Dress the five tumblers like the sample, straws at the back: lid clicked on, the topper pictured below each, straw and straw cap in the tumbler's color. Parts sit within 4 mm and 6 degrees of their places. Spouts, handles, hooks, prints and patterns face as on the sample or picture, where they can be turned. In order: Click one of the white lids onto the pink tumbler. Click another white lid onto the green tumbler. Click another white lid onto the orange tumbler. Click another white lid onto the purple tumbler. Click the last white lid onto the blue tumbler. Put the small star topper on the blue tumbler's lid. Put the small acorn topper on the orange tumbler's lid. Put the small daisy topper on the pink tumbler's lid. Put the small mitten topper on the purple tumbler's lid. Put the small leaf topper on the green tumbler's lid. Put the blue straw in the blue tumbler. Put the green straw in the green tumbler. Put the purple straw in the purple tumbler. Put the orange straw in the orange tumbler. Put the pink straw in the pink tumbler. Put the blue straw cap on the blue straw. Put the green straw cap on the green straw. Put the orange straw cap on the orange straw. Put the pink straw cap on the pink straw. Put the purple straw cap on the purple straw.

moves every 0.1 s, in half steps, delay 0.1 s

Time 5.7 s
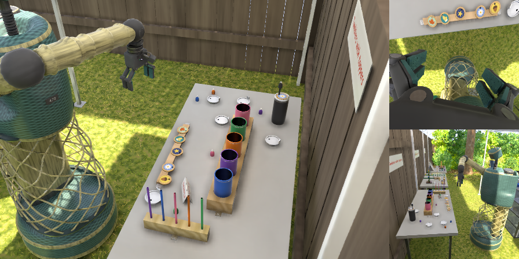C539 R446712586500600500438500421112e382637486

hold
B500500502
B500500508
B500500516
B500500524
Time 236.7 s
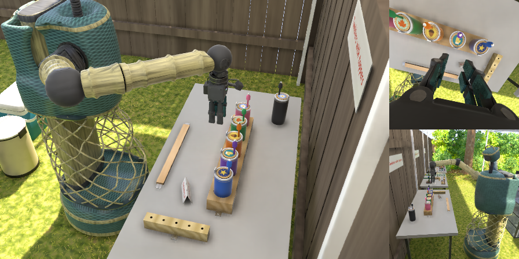C539 R524709525501600500472500404036e411651483

hold
hold
hold
hold
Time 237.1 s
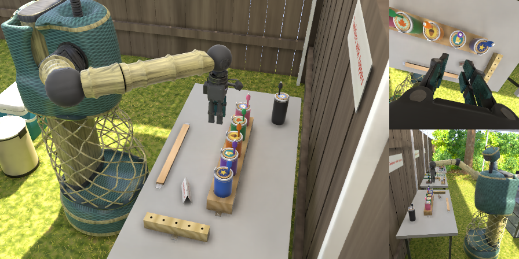C539 R524709525501600500472500404036e411651483

hold
hold
hold
hold
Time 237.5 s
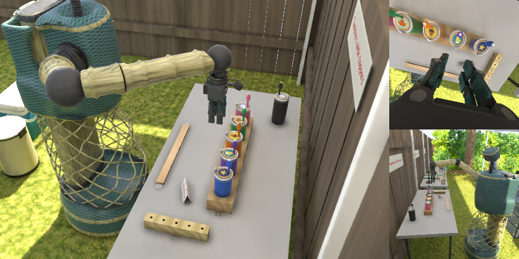C539 R524709525501600500472500404036e411651483

done
